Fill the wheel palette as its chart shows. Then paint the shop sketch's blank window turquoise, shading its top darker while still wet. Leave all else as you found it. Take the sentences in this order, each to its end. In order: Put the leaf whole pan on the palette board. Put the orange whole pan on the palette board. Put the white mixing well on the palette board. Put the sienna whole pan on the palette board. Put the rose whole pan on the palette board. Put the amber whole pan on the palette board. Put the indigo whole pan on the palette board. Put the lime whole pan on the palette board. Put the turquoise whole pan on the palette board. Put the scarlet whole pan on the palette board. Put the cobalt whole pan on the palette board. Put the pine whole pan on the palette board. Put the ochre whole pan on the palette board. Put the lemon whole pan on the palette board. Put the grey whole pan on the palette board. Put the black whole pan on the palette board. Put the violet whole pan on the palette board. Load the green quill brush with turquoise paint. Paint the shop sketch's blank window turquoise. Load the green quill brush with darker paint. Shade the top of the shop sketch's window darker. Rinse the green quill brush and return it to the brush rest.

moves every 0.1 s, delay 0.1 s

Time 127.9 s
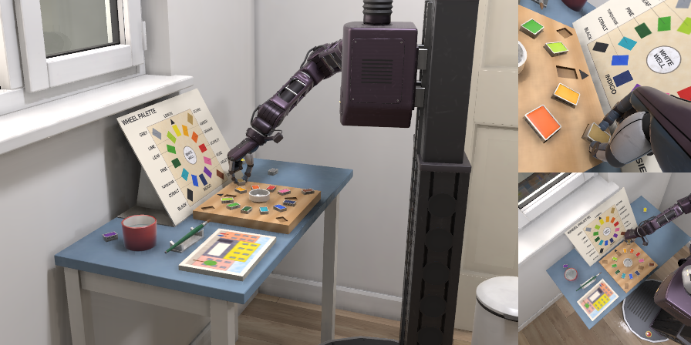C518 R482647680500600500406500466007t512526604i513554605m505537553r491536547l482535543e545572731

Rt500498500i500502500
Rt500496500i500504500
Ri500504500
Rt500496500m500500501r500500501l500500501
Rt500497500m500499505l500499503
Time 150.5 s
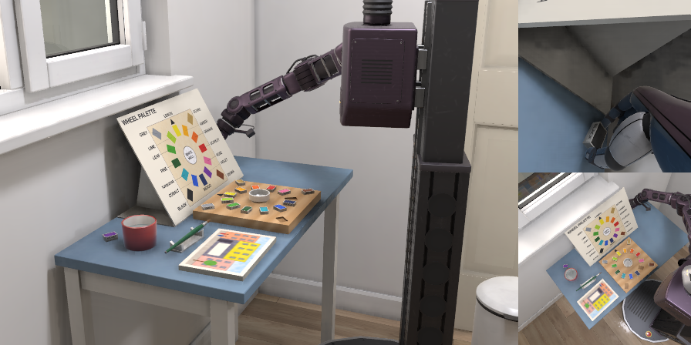C518 R454653736477595522430500428017t513519605i513560605m505537562r492534555l482533550e534580724

Rt501513497i502487497l500500498
Rm500500497l501500498
Rt501513497m500500497r500500498l501501498
Rr500500498
Rm500500497r500500498l500500498
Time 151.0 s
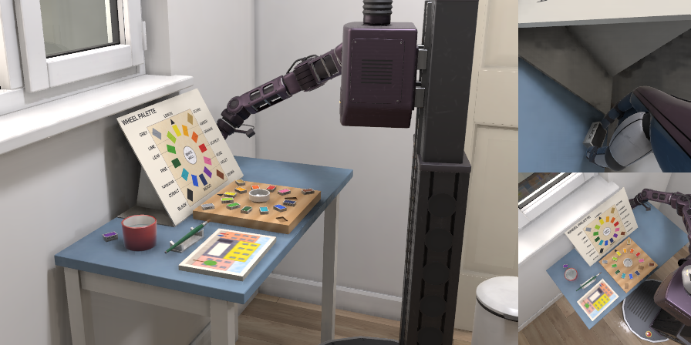C518 R454653736477595522430500428015t512520604i513558605m506537557r492534551l483534547e534580724

hold
Rm500500498r500500498l500500498
R503498499m500500498r500500498
R509495500500499500500
R519491502500495499500
R530486503499488496500m500501499r500501499l500501499
R541482500498481493500
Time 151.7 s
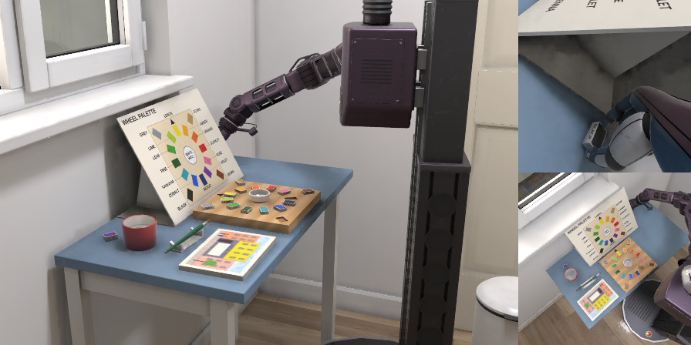C518 R456652736477595522431500428015t512520604i513558605m506537554r492534548l482534544e537579726

R552477494498478492500e532475516
R558475484499478493500
R559475473500478493500t502513497r499501499
R555478463500478493500
R549482455500480493500
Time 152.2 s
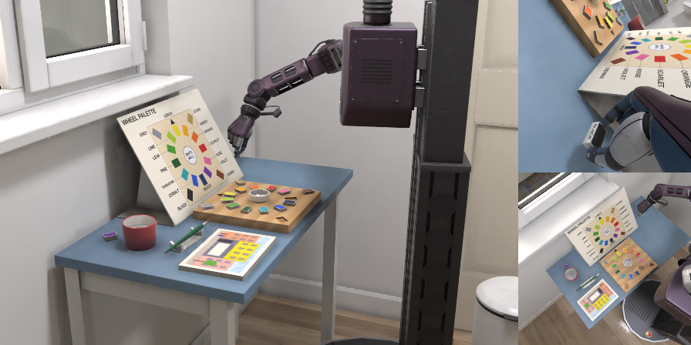C518 R482641732481597514461506408016t512520604i513558605m506538553r492535547l482535543e554567734

R543486447500480494500
R537489441500481495500
R531491437500482496500
R525493435500483497500
R520496432500484498500
